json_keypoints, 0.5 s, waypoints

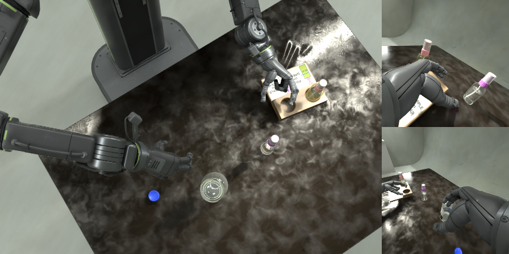R 472 -152 241, -21 46 -86, 91 42 0, 50, tips 13 8 104, 20 71 105, 6 70 105, -8 34 56, -18 33 50. L 471 176 78, 70 -57 -43, -63 -78 0, 63, tips 12 -1 105, 20 -76 105, 5 -77 105, -8 -34 56, -18 -33 50. Base. Camera 662 -230 1287, -20 13 -97, 54 84 0
{"right": {"points": [497.2, -206.2, 345.0, 439.7, -166.3, 241.4, 503.4, -136.7, 241.2], "thumb": [12.5, 7.9, 104.5], "index": [20.2, 71.0, 104.9], "middle": [5.5, 70.4, 105.1], "ring": [-8.2, 33.9, 55.6], "little": [-18.3, 33.0, 49.8]}, "left": {"points": [386.7, 244.7, 130.4, 444.4, 144.5, 78.2, 496.6, 208.4, 78.2], "thumb": [12.2, -1.4, 104.7], "index": [19.8, -76.4, 105.2], "middle": [5.4, -76.6, 105.3], "ring": [-8.1, -33.8, 55.5], "little": [-17.9, -32.8, 50.0]}, "base": [0.0, 0.0, 0.000]}

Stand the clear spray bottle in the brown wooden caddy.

{"right": {"points": [497.1, -206.3, 345.0, 439.6, -166.3, 241.4, 503.2, -136.8, 241.3], "thumb": [11.9, 7.9, 104.5], "index": [20.2, 70.8, 104.9], "middle": [5.5, 70.3, 105.1], "ring": [-8.3, 34.2, 55.1], "little": [-18.2, 32.5, 50.2]}, "left": {"points": [449.7, 205.0, 124.8, 498.1, 99.3, 74.1, 556.0, 157.7, 74.4], "thumb": [12.2, -1.5, 104.7], "index": [19.8, -76.9, 104.9], "middle": [5.3, -76.1, 105.2], "little": [-17.8, -32.8, 50.1]}, "base": [-0.1, -0.2, 0.000]}
